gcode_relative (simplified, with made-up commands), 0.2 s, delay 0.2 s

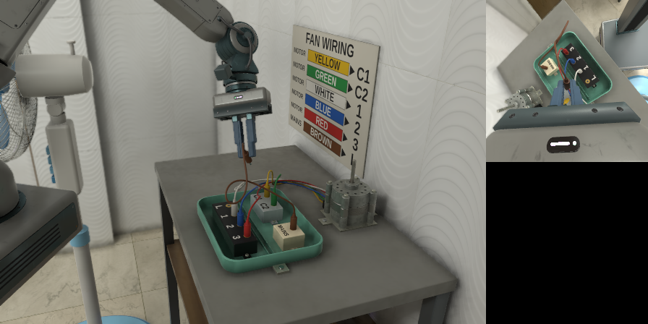R 329 -416 162, -43 -20 -88, -2 98 -21, 11. Base. Camera -452 -598 491, 89 22 -40, 24 -97 0

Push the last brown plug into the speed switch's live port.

G91 G1 X1.1 Y10.6 Z-14.2 A1.5 B6.7 C3.7 S0.0
